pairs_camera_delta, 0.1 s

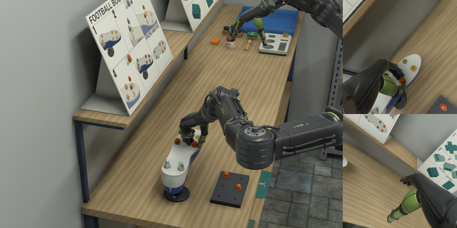R 274 -262 1899, 0 87 49, -92 -19 34, 96, tips 15 -12 123, 21 106 124, 4 106 125, -13 107 122, -28 104 102. L 76 91 1725, 0 87 49, 81 29 -51, 18, tips 15 -31 125, 24 -64 125, 6 -63 125, -10 -41 62, -22 -40 55. Base. Camera 1074, 0 -87 -49

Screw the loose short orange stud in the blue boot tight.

R: position x=+0 y=+0 z=+0 | L: position x=-1 y=+0 z=+1 rotation rx=-0.1 ry=-21.0 rz=-11.9 grip=-1 thumb thumb_x=+0 thumb_y=-1 thumb_z=+0 index index_x=+0 index_y=+0 index_z=+0 middle middle_x=+0 middle_y=+0 middle_z=+0 ring ring_x=+0 ring_y=+0 ring_z=+2 little little_x=+0 little_y=+0 little_z=+1 | base forward=+0 left=+0 turn_left=+0.0
